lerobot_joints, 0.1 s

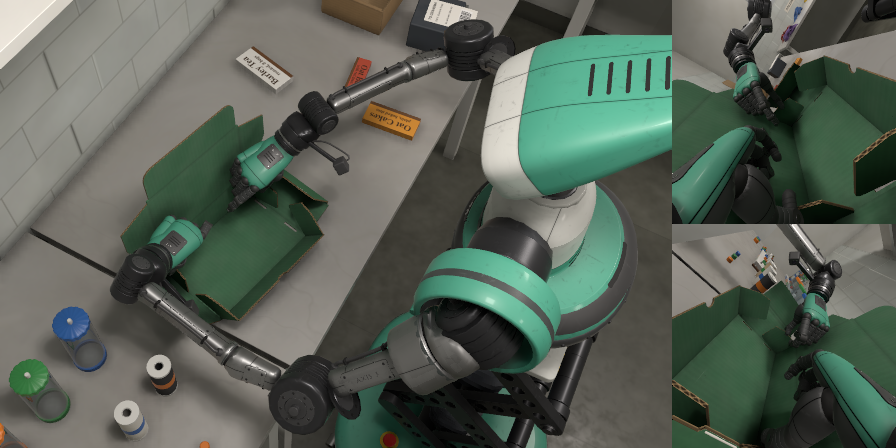R joints 65 35 -77 98 64 -36 -18, 520 36 84, 33 15 -93, 25 94 24, 46, tips 15 6 125, 15 92 125, 6 44 74, -10 41 66, -21 39 60. L joints 44 32 -23 69 91 -85 -96, 561 189 76, 26 -28 -93, 18 95 -24, 24, tips 17 -20 106, 17 -74 108, 6 -43 74, -10 -40 66, -22 -39 59. Torso joints 284. Base. Camera 70 706 1321, 19 -48 -85, -89 -46 6
{"right_j1.pos": 65.0, "right_j2.pos": 35.5, "right_j3.pos": -76.6, "right_j4.pos": 98.2, "right_j5.pos": 64.4, "right_j6.pos": -35.9, "right_j7.pos": -18.2, "right_grip.pos": 48, "right_thumb_x.pos": 15.4, "right_thumb_y.pos": 6.4, "right_thumb_z.pos": 125.3, "right_index_x.pos": 14.8, "right_index_y.pos": 91.7, "right_index_z.pos": 125.4, "right_middle_x.pos": 6.2, "right_middle_y.pos": 43.9, "right_middle_z.pos": 74.2, "right_ring_x.pos": -9.6, "right_ring_y.pos": 40.6, "right_ring_z.pos": 65.7, "right_little_x.pos": -21.4, "right_little_y.pos": 39.3, "right_little_z.pos": 59.8, "left_j1.pos": 44.4, "left_j2.pos": 31.7, "left_j3.pos": -23.2, "left_j4.pos": 68.9, "left_j5.pos": 90.6, "left_j6.pos": -84.5, "left_j7.pos": -95.7, "left_grip.pos": 25, "left_thumb_x.pos": 17.5, "left_thumb_y.pos": -19.8, "left_thumb_z.pos": 106.0, "left_index_x.pos": 16.6, "left_index_y.pos": -73.9, "left_index_z.pos": 108.0, "left_middle_x.pos": 6.2, "left_middle_y.pos": -43.4, "left_middle_z.pos": 74.2, "left_ring_x.pos": -10.1, "left_ring_y.pos": -39.9, "left_ring_z.pos": 65.9, "left_little_x.pos": -21.6, "left_little_y.pos": -39.1, "left_little_z.pos": 59.1, "t1.pos": 284.2, "forward.pos": 0.0, "left.pos": 0.0, "turn_left.pos": 0.0}

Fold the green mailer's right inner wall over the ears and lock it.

{"right_j1.pos": 65.0, "right_j2.pos": 35.7, "right_j3.pos": -76.6, "right_j4.pos": 98.1, "right_j5.pos": 64.9, "right_j6.pos": -36.0, "right_j7.pos": -18.6, "right_grip.pos": 55, "right_thumb_x.pos": 14.8, "right_thumb_y.pos": 1.0, "right_thumb_z.pos": 124.8, "right_index_x.pos": 14.8, "right_index_y.pos": 91.9, "right_index_z.pos": 125.4, "right_middle_x.pos": 6.2, "right_middle_y.pos": 43.9, "right_middle_z.pos": 74.3, "right_ring_x.pos": -9.6, "right_ring_y.pos": 40.6, "right_ring_z.pos": 65.8, "right_little_x.pos": -21.3, "right_little_y.pos": 39.3, "right_little_z.pos": 59.9, "left_j1.pos": 44.3, "left_j2.pos": 31.4, "left_j3.pos": -23.2, "left_j4.pos": 68.3, "left_j5.pos": 90.7, "left_j6.pos": -84.5, "left_j7.pos": -96.1, "left_grip.pos": 27, "left_thumb_x.pos": 18.6, "left_thumb_y.pos": -18.4, "left_thumb_z.pos": 107.2, "left_index_x.pos": 16.4, "left_index_y.pos": -74.3, "left_index_z.pos": 108.4, "left_middle_x.pos": 6.0, "left_middle_y.pos": -43.4, "left_middle_z.pos": 74.7, "left_ring_x.pos": -10.1, "left_ring_y.pos": -40.0, "left_ring_z.pos": 65.4, "left_little_x.pos": -21.3, "left_little_y.pos": -39.1, "left_little_z.pos": 59.1, "t1.pos": 284.0, "forward.pos": 0.0, "left.pos": 0.1, "turn_left.pos": 0.0}
